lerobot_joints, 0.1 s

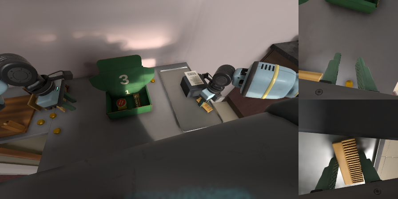R joints 87 72 -89 108 76 -71 22, 413 -405 818, 0 0 -100, 27 -96 0, 40. L joints 102 54 -85 108 87 -81 -36, 485 241 946, 5 -15 -99, -100 -2 -5, 29. Torso joints 451. Base. Head -14 56. Camera 156 -18 1354, 55 -14 -82, -25 -97 0
{"right_j1.pos": 86.8, "right_j2.pos": 72.0, "right_j3.pos": -89.4, "right_j4.pos": 107.6, "right_j5.pos": 75.6, "right_j6.pos": -70.8, "right_j7.pos": 22.4, "right_grip.pos": 36, "left_j1.pos": 102.4, "left_j2.pos": 53.5, "left_j3.pos": -85.0, "left_j4.pos": 107.7, "left_j5.pos": 86.9, "left_j6.pos": -81.0, "left_j7.pos": -35.6, "left_grip.pos": 27, "t1.pos": 451.2, "forward.pos": 0.0, "left.pos": 0.0, "turn_left.pos": 0.0, "pan.pos": -14.4, "tilt.pos": 55.6}

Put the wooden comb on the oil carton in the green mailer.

{"right_j1.pos": 87.3, "right_j2.pos": 72.4, "right_j3.pos": -88.9, "right_j4.pos": 108.0, "right_j5.pos": 76.2, "right_j6.pos": -71.7, "right_j7.pos": 22.3, "right_grip.pos": 33, "left_j1.pos": 102.4, "left_j2.pos": 53.5, "left_j3.pos": -85.0, "left_j4.pos": 107.7, "left_j5.pos": 86.9, "left_j6.pos": -81.0, "left_j7.pos": -35.6, "left_grip.pos": 27, "t1.pos": 451.2, "forward.pos": 0.0, "left.pos": 0.0, "turn_left.pos": 0.0, "pan.pos": -14.3, "tilt.pos": 55.6}
